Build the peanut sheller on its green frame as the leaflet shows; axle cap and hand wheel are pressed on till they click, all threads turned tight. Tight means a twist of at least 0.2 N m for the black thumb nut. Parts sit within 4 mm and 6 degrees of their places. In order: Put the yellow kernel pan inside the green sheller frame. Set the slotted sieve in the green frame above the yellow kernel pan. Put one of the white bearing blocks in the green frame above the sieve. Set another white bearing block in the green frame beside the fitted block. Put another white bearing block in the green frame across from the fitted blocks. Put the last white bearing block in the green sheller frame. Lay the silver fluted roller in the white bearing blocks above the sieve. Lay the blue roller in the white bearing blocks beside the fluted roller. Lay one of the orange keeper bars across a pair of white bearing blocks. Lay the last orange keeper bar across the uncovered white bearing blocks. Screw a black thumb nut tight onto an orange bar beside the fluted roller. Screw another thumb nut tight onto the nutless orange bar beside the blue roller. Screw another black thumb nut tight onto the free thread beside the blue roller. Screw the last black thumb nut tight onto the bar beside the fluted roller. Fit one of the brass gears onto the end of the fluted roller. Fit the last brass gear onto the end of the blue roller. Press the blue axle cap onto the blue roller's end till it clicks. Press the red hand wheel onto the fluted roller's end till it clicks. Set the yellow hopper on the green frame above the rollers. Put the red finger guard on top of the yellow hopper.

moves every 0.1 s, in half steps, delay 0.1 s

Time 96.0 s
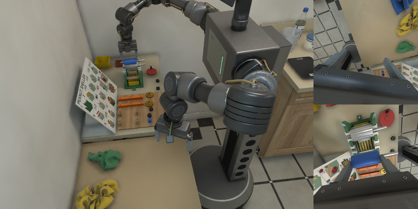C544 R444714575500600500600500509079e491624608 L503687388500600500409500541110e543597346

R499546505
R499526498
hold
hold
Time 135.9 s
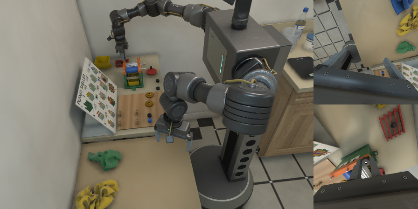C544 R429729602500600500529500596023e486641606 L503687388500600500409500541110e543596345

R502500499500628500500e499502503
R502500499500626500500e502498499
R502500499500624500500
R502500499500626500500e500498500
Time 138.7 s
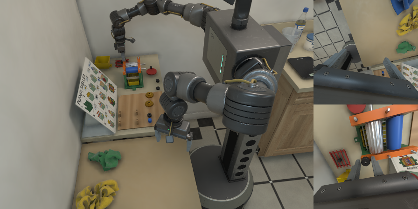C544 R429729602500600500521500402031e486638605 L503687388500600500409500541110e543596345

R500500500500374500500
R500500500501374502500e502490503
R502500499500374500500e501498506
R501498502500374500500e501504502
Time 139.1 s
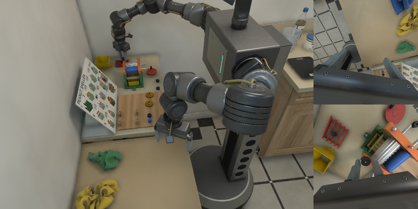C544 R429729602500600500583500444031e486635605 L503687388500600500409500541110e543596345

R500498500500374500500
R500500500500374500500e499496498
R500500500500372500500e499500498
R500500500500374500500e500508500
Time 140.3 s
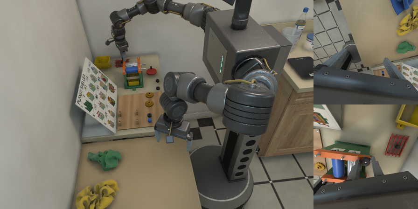C544 R429729602500600500446500584031e486636605 L503687388500600500409500541110e543596345

R502500499500382500500
R502498499500422500500
R500498500
hold
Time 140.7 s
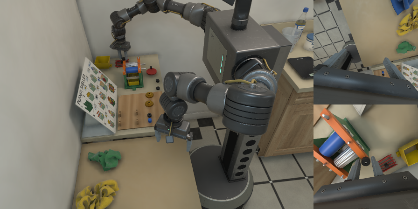C544 R429729602500600500405500532031e486634605 L503687388500600500409500541110e543596345

hold
hold
R500500500500502500468
R502500499500514500500
R502500499500554500500
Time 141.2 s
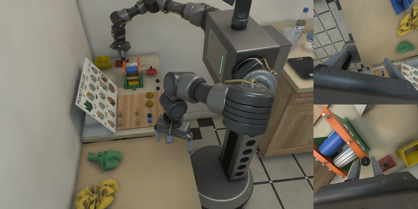C544 R429729602500600500406500533027e486634604 L503687388500600500409500541110e543596345

R500500500500596500500
R500500500498620501500
R500500500498626501500
R500500500500626500500
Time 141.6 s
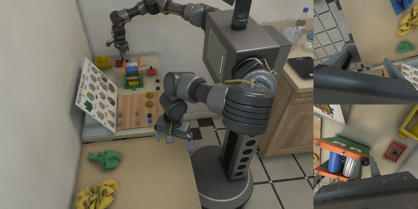C544 R429729602500600500445500584022e486637605 L503687388500600500409500541110e543596345

R500500500500626500500
R500500500500628500500e500506500
R500500500500624500500
R500500500500624500500e500502500
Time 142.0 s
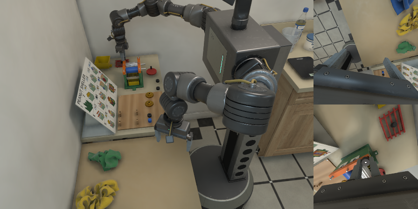C544 R429729602500600500519500598022e486641606 L503687388500600500409500541110e543596345

R500500500500626500500e500500500
R500500500500626500500e501494497
R500500500500626500500
R500500500500626500500e500498500
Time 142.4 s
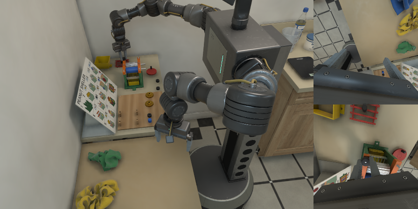C544 R429729602500600500592500539022e486640606 L503687388500600500409500541110e543596345

R500500500500626500500
R500500500500626500500e498496501
R500500500500626500500
R500500500500626500500e500498500
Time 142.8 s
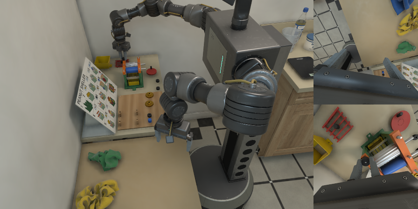C544 R429729602500600500589500454022e487641606 L503687388500600500409500541110e543596345

R500500500500626500500e502498499
R500500500500626500500e500496500
R500500500500628500500e502498499
R500500500500626500500e502498499
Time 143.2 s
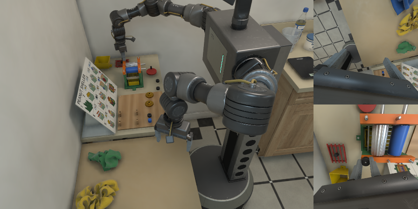C544 R429729602500600500532500405022e486641606 L503687388500600500409500541110e543596345

R500500500500626500500
R500500500500624500500e503508501
R500500500500618500500
R500500500500578500500
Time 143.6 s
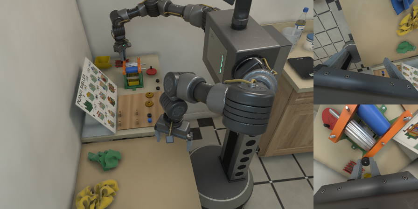C544 R429729602500600500448500415022e487641606 L503687388500600500409500541110e543596345

hold
hold
hold
R500500500500496500510
R500500500500486500500
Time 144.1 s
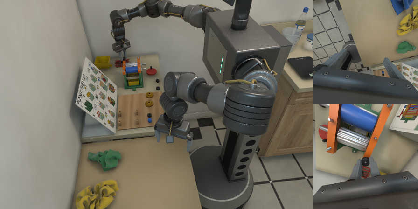C544 R429729602500600500422500437022e487643606 L503687388500600500409500541110e543597345

R500500500500446500500
R500498500500404500500
R500498500500378500500e496480498
R502500499500376500500
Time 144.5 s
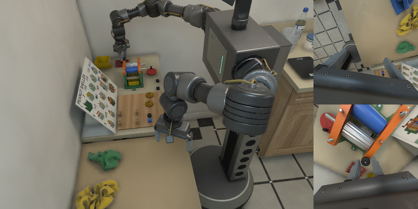C544 R429729602500600500448500414032e487642606 L503687388500600500409500541110e543597345

R502500499500376500500
R500500500500374500500e496478498
R498498501500372500500
R500500500500374500500
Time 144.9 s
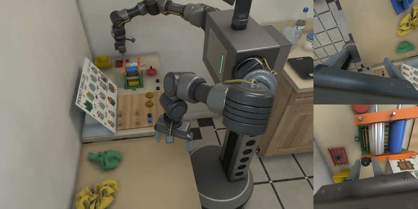C544 R429729602500600500532500405032e486638605 L503687388500600500409500541110e543596345

R502500499500376500500e500498500
R500500500501376502500
R501500502501374502500e502504499
R500498500500372500500
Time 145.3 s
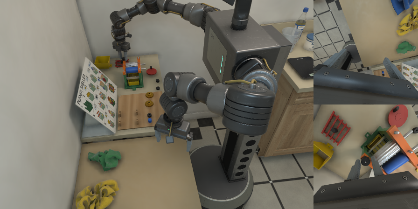C544 R429729602500600500593500463032e486636605 L503687388500600500409500541110e543597345

R502500499500374500500e500502500
R499498498500374500500e498500501
R501500502500376500500e500508500
R501502502500374500500
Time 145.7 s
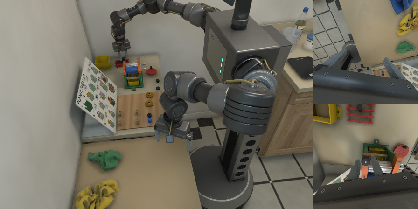C544 R429729602500600500588500548032e486635605 L503687388500600500409500541110e543596345

R500500500500372500500e500500504
R499498498501372502500
R500500500500374500500e499500503
R500500500500372500500e500500500
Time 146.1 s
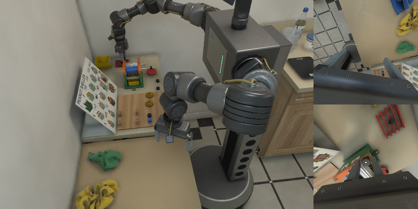C544 R429729602500600500520500598032e486635605 L503687388500600500409500541110e543596345

R500500500500374500500e501508502
R500498500500376500500
R501500502500374500500e500498500
R500500500500382500500
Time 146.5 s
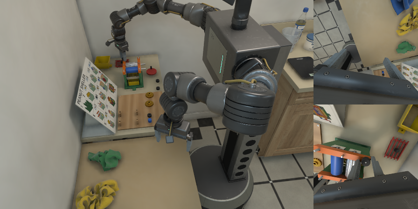C544 R429729602500600500437500578032e486636605 L503687388500600500409500541110e543596345

R500500500500424500500
R500498500500468500500
hold
R502500499
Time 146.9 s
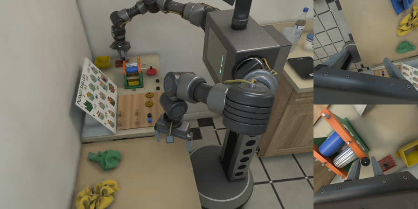C544 R429729602500600500405500532032e486635604 L503687388500600500409500541110e543596345

hold
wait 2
R500500500500504500468
R500500500500514500500
R500500500500554500500
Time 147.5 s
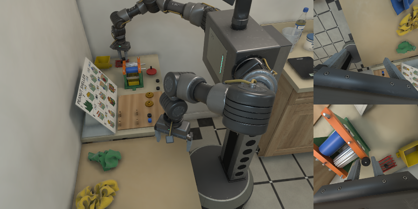C544 R429729602500600500405500532031e486635604 L503687388500600500409500541110e543596345

R500500500500596500500
R500500500500620500500
R500500500500626500500
R500500500500626500500
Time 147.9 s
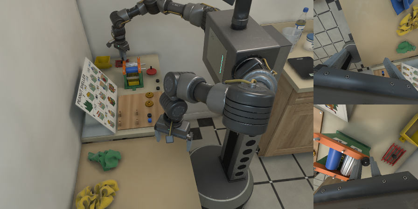C544 R429729602500600500437500577023e486637605 L503687388500600500409500541110e543596345

R500500500500626500500
R500500500500626500500e500506500
R500500500500624500500
R500500500500626500500e500502500
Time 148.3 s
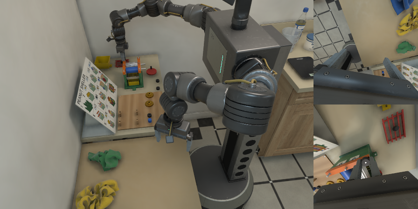C544 R429729602500600500508500600023e486641606 L503687388500600500409500541110e543596345

R500500500500626500500e498498501
R500500500500626500500
R500500500500628500500e498498501
R500500500500626500500
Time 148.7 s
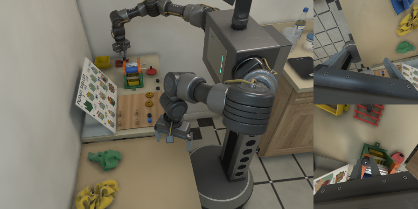C544 R429729602500600500587500549023e486641606 L503687388500600500409500541110e543596345

R500500500500626500500e500496500
R500500500500626500500e498496501
R500500500500626500500e500496500
R500500500500626500500e502498499
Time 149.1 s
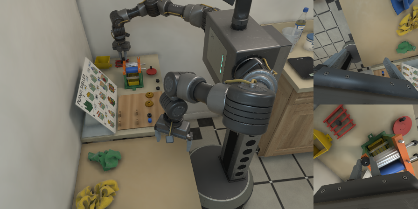C544 R429730602500600500593500464023e486641606 L503687388500600500409500541110e543596345

R500500500500626500500e502496499
R500500500500626500500
R500498500500628500500e499500503
R500500500500628500500
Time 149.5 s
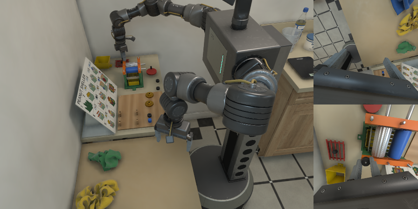C544 R429730602500600500533500405023e487641606 L503687388500600500409500541110e543597345

R500500500500628500500e499496498
R502500499500628500500
R500500500500618500500
R500500500500580500500
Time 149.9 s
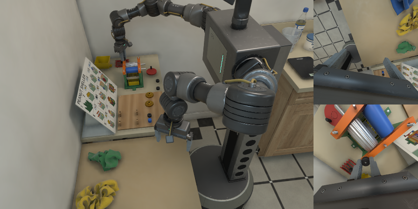C544 R429730602500600500449500414023e486641606 L503687388500600500409500541110e542596345

R500500500500534500500
hold
hold
R502500499500518500500
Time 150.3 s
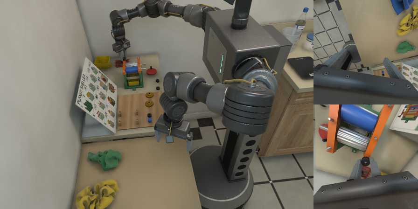C544 R429730602500600500423500437024e487643606 L503687388500600500409500541110e542596345

R502500499500530500500
R500500500500526500500
hold
hold
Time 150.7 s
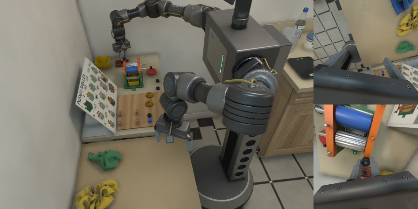C544 R429730602500600500415500448024e487643606 L503687388500600500409500541110e542596345

R500500500500500500510
hold
hold
hold
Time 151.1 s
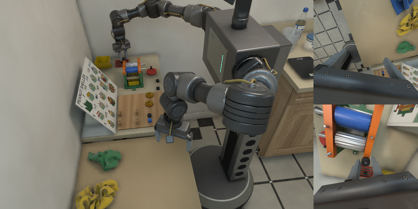C544 R429730602500600500414500449030e487643606 L503687388500600500409500541110e542596345

hold
R500498500
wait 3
R503474498500500500503
R509450495500496500500e510458513
R516444488500468500500e515442517
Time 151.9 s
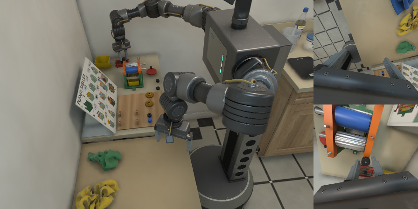C544 R429728602500600500414500449033e487643606 L503687388500600500409500541110e542596345

R525458483500438500500e517448518
R525474483500418500500e516464516
R521486485500410500500e515474514
R521494485499406498500
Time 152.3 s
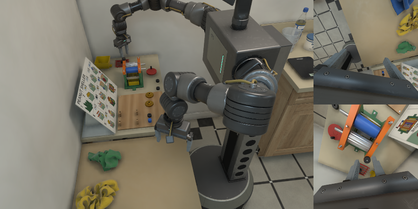C544 R433719599500600500438500422036e490632610 L503687388499600500409500541110e543596345

R524494481499408498500
R531494477500408500500
R536494474500406500500
R539496472500406500500e515484514
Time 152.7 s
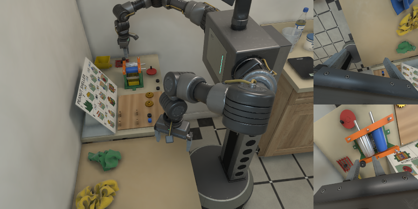C544 R438718595500600500498500400036e493629613 L503687388500600500409500541110e543597345

R543496467500406500500e518480515
R549498464500408500500
R554500461499408498500
R559498458499406498500
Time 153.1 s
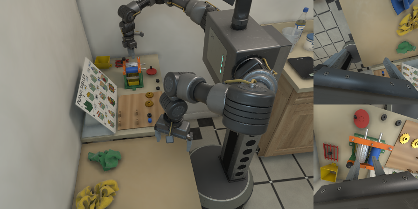C544 R445717590499600500552500415036e497626616 L503687388500600500409500541110e543597345

R561498457500408500500
R555498460500408500500
R547500465500408500500
R543500467499406498500
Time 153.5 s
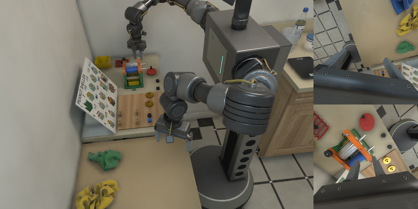C544 R457717582499600500593501463036e500626619 L503687388500600500409500541110e543596345

R542502468499406498500
R540502469500406500500e498494497
R541506471500406500500e497492495
R538508473500408500500e494496494
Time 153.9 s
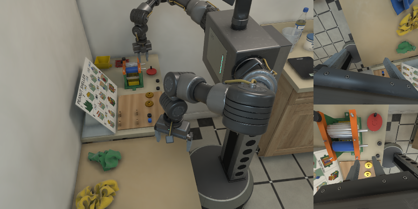C544 R467717574500600500593500536036e500625619 L503687388500600500409500541110e543596345

R536512474500408500500e494502494
R532514476500408500500e491502493
R532522476500406500500e488508488
R538540473500412500500e481518483
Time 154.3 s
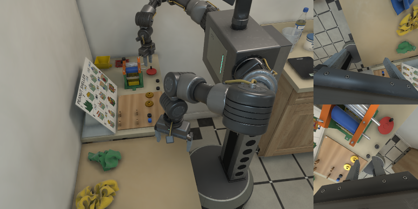C544 R474720569499600500553500585036e499625618 L503687388500600500409500541110e543596345

R546566468499418498500e475546485
R543592467499428498500e469574479
R534606475500442500500
R523606484500454500500
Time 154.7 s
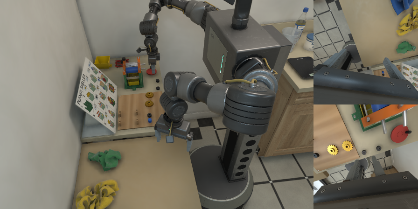C544 R482731563500600500498500600036e494633614 L503687388499600500409499541110e543596345

R516586488498462501500
R512568493498472501500
R507548496498482501500
R503526498500490500500
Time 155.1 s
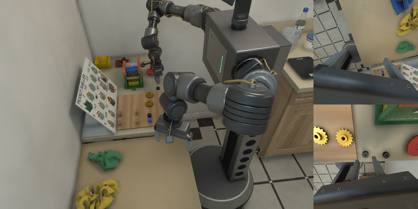C544 R486750560500600500470500595036e490646610 L503687388500600500409500541110e543597345

R502510499
hold
hold
hold
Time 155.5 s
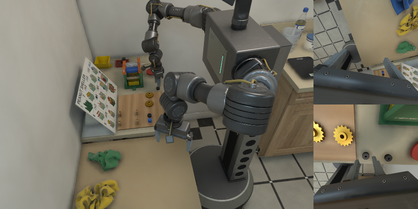C544 R486754560500600500466500594036e490649610 L503687388500600500409500541110e543597345

R498520501
R498542501
R500552500
R500542500
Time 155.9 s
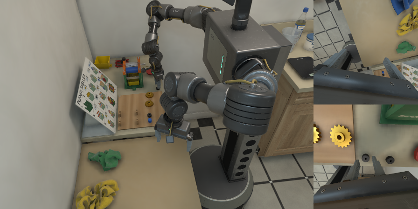C544 R486759560500600500466500594036e490652609 L503687388500600500409500541110e543597345

R500524500
hold
hold
R500500500
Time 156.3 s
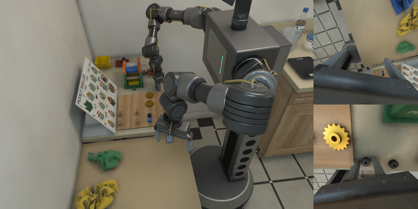C544 R486764560500600500466500594036e490655608 L503687388500600500409500541110e543597345

hold
R500500500500500500463
hold
hold
hold
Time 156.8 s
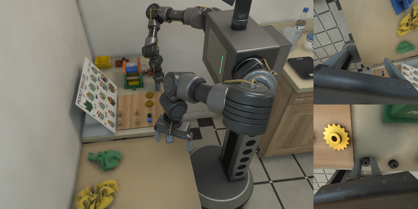C544 R486764560500600500466500594024e490656608 L503687388500600500409500541110e543597345

hold
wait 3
R498476501
R495448503500496500500
R489414504500490500500
